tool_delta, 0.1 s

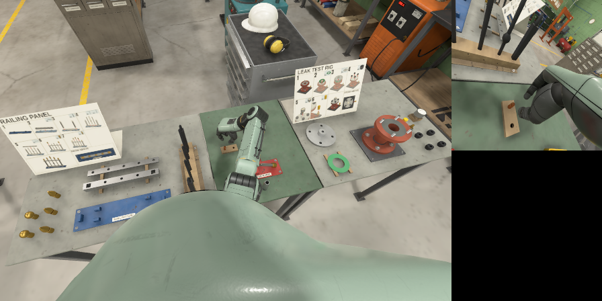R 2 848 578, -3 100 3, -91 -4 41, 12, tips 19 34 149, 20 78 151, 8 52 89, -13 49 80. Base. Camera 1791, 0 86 52, 100 0 0

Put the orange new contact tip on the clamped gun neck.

R502501500499502500501t500500500i500500500m500500500r500500500 B500500500
